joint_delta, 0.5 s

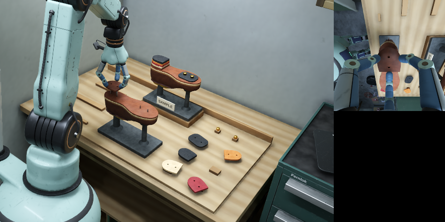R joints -20 2 117 -4 54 53, 347 127 233, -1 -1 -100, 86 -51 -1, 48, tips 0 -32 146, 28 17 146, -27 15 146. Torso joints 256. Base. Camera -554 -706 962, 69 45 -57, 59 -80 7

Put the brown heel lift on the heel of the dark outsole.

R502521522502454499485t500506499i494496498m506496498
